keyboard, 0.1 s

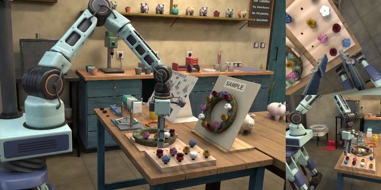R 86 446 1161, 1 100 0, 1 0 -100, 42. Base. Camera 551, 1 21 98, 100 -3 0

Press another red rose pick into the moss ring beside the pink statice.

> f4 w1
